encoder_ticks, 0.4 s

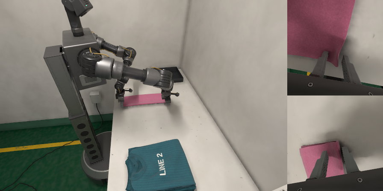R joints 75 23 -122 74 -22 -7 -19, 618 -156 27, 32 33 -89, -27 -86 -42, 32. L joints 67 -16 -121 104 -71 -25 14, 236 -33 28, -3 1 -100, -29 -96 0, 32. Torso joints 856. Base. Camera 42 -1000 875, 30 73 -61, 92 -40 -3
2902,2314,655,2894,1794,1968,1835,32,2809,1870,668,3227,1244,1761,2202,32,856,0,0,2048

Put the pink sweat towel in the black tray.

2915,2343,655,2927,1792,1964,1830,32,2817,1853,680,3230,1229,1773,2222,35,856,0,0,2048
